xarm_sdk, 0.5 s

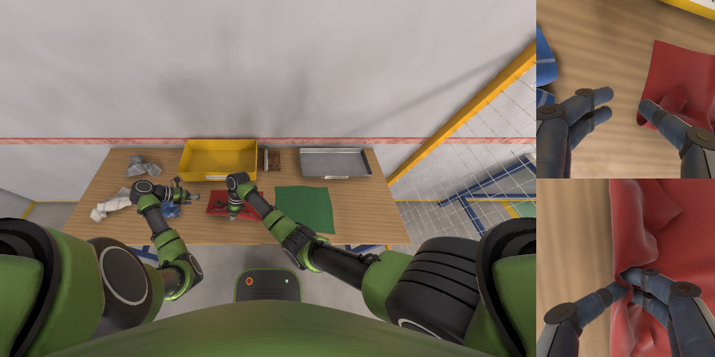R 425 177 41, 10 24 -96, 99 -2 10, 0, tips 0 -6 141, 12 5 144, -12 6 145. L 475 369 83, 26 -17 -95, 9 -98 20, 26, tips 0 22 146, 12 -21 147, -12 -21 147. Base. Head 0 58. Camera 102 2 882, 53 0 -85, 0 -100 0
right.set_servo_cartesian([424.9, 176.6, 40.9, 174.0, -14.0, 90.1])
right.set_gripper_position(0)
right.move_thumb(0.0, -5.6, 141.3)
right.move_index(11.5, 4.8, 144.2)
right.move_middle(-11.5, 6.0, 145.0)
left.set_servo_cartesian([475.3, 368.7, 82.5, 168.3, -13.7, 7.9])
left.set_gripper_position(176)
left.move_thumb(0.0, 22.2, 145.8)
left.move_index(11.5, -20.7, 146.6)
left.move_middle(-11.5, -21.2, 147.0)
base.move(0.0, 0.0, 0.0)
head.move(0.0, 58.1)

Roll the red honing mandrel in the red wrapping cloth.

right.set_servo_cartesian([434.0, 177.3, 39.5, 174.0, -14.1, 90.1])
right.move_thumb(0.0, 7.1, 134.7)
right.move_index(11.5, -6.5, 138.6)
right.move_middle(-11.5, -7.9, 138.5)
left.set_servo_cartesian([475.4, 368.8, 82.5, 168.3, -13.7, 7.9])
left.set_gripper_position(175)
left.move_thumb(0.0, 21.5, 145.8)
left.move_index(11.5, -20.2, 146.5)
left.move_middle(-11.5, -21.0, 147.0)
